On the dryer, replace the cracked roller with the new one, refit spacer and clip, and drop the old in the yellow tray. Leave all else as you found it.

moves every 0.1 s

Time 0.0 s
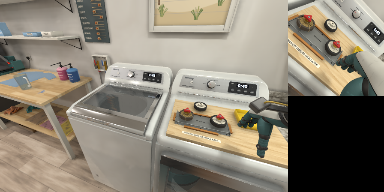C531 R585579316500600500523500597096t515488623i521606624m504606625r487607622l472604602e591490221 E513528

R498498500
R498496500
R499489499e503494498
R499481499e505486497
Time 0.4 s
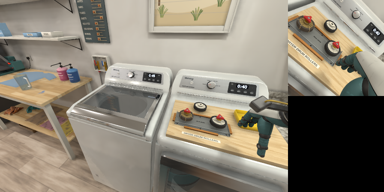C531 R585578316499600501523500597096t515488623i521606624m504606625r487607622l472604602e590491222 E513528

R499473499e503478497
R498471499e500476497
R499472500500500500500e501477497
R499473500e503478497
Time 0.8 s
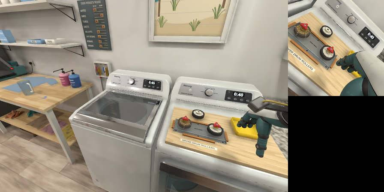C529 R586578319499600501523499597096t515488623i521606624m504606625r487607622l472604602e590491224 E513528

R499474500500500500500e504479497
R498473500501500499500e504479496
R498474499e504479496
R498479499e507482498
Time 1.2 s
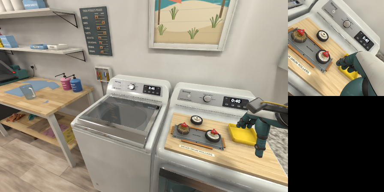C529 R586577320500600502523498597096t515488623i521606624m504606625r487607622l472604602e590491224 E513528

R498486500e510489500
hold
hold
R499500500
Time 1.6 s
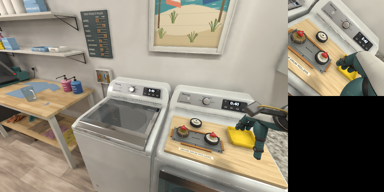C528 R586580320500600502523498597096t515488623i521606624m504606625r487607622l472604602e592492225 E513528

hold
hold
E498501
E482505
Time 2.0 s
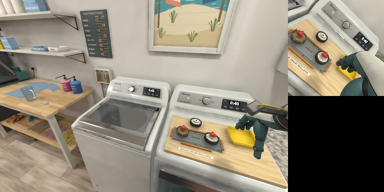C529 R586579321500600502523498597096t515488623i521606624m504606625r487607622l472604602e591491226 E513528

E454512
E419521
E391529
E376533
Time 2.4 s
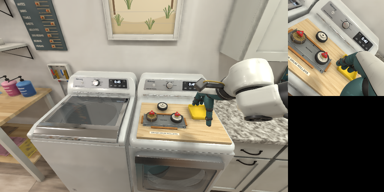C534 R549577345499600502488498599096t515488623i521606624m504606625r487607622l472604602e586489257 E493533

E377532
E396527
E428519
hold
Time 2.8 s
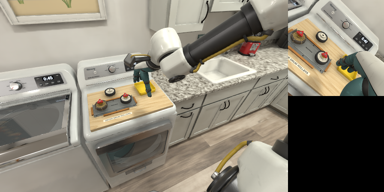C540 R496574355499600502449498586096t515488623i521606624m504606625r487607622l472604602e566487290 E469540

hold
hold
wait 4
Rm500498500
Ri498500500m500481499r500489501l500498501
